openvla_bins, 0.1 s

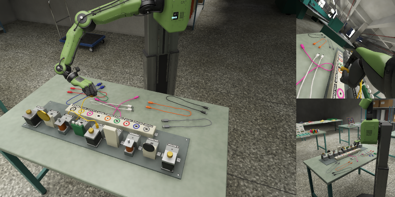R -307 -8 1022, 34 85 40, 81 -5 -58, 2, tips 19 32 108, 19 54 110, 7 45 63, -10 43 56. Base. Camera 796, -1 -75 -66

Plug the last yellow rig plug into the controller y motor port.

122 129 125 107 117 130 0 128 128 128 128 128 128 128 128 128 128 128 128 128 128 128
